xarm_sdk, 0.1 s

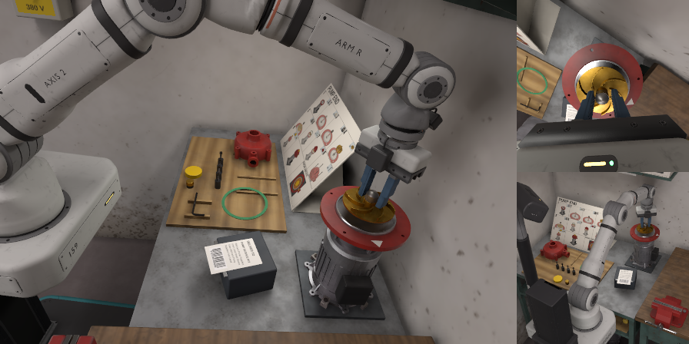R 733 46 280, 0 0 -100, 65 -76 0, 30. Base. Camera 507 -429 637, 1 82 -58, 99 7 11
arm.set_servo_cartesian([733.3, 46.0, 279.9, -179.8, -0.2, 40.8])
arm.set_gripper_position(232)
base.move(0.0, 0.0, 0.0)

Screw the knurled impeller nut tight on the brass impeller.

arm.set_servo_cartesian([733.4, 46.3, 280.1, -179.8, -0.1, 68.3])
